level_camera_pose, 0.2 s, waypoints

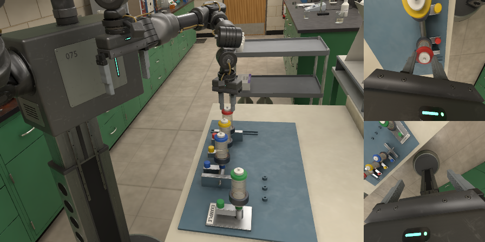R -154 244 702, 0 100 0, -62 0 -78, 110. L 140 536 1114, 0 100 0, -83 0 56, 38. Camera 738, -4 46 89, 100 9 0
R461561425500600500438500422110 L535634528500600500417500556038

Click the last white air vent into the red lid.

L535634528500600500417500556078
